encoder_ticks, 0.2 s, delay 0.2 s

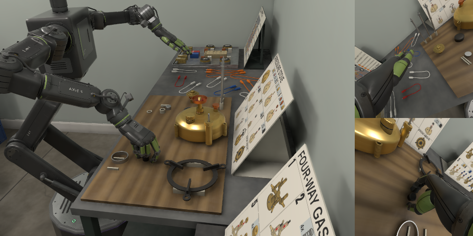R joints 62 96 -94 121 34 -44 76, 363 -459 25, 0 0 -100, 93 -37 0, 37, tips 15 21 124, 23 73 125, 6 73 125, -10 40 66, -21 39 60. L joints 82 49 -75 126 60 -85 64, 439 138 185, -5 1 -100, -98 19 5, 29, tips 55 -104 74, 27 -143 97, 5 -153 102, -17 -145 97, -40 -123 85. Torso joints 381. Base. Camera 492 -1297 601, -2 89 -46, 100 -1 -5
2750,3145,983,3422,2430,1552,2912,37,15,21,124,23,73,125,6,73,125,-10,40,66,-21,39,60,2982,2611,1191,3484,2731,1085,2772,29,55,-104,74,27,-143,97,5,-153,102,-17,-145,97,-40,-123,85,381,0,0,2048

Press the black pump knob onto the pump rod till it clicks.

2750,3145,983,3423,2430,1552,2911,21,15,29,124,23,64,125,6,64,125,-10,40,67,-21,39,60,2982,2611,1191,3484,2731,1085,2772,29,55,-104,74,27,-143,97,5,-153,102,-17,-145,97,-40,-123,85,381,0,0,2048
